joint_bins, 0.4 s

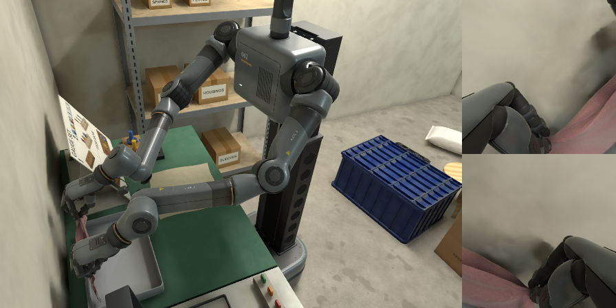R joints 57 7 -59 47 -1 -58 82, 767 3 148, 29 -5 -95, 93 -22 30, 0, tips 15 38 122, 24 49 124, 6 50 122, -14 43 56. L joints 43 25 -29 60 28 -37 15, 798 204 149, 29 -5 -96, -93 21 -29, 0, tips 17 -30 123, 23 -45 123, 6 -42 121, -14 -43 56. Torso joints 742. Base. Camera 796 788 915, -47 -63 -62, -82 56 5

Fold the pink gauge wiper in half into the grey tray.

109 125 120 129 109 132 146 0 128 128 128 128 128 128 128 128 128 128 128 128 104 126 129 136 113 142 133 0 128 128 128 128 128 128 128 128 128 128 128 128 128 128 128 128
